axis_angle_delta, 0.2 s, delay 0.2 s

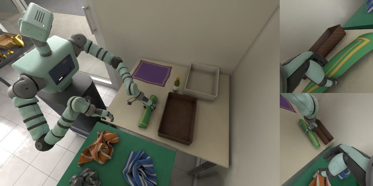R 516 -152 132, 14 3 -99, 97 21 14, 31, tips 13 17 104, 17 61 106, 3 61 105. L 705 57 26, 17 0 -98, -98 0 -17, 39, tips 13 -9 105, 18 -60 106, 3 -61 106. Base. Camera 871 -389 838, -28 54 -79, 92 38 -7

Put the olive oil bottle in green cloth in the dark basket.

right position: 0.0 0.0 0.0; gripper: 3.1; thumb: 0.0 0.0 0.0; index: 0.0 0.0 0.0; middle: 0.0 -0.1 0.0
left position: -0.2 0.0 2.9; gripper: 2.5; thumb: 0.2 -2.3 -0.4; index: -0.1 1.6 -0.4; middle: 0.1 0.9 -0.3
base: 0.0 0.0 0.0
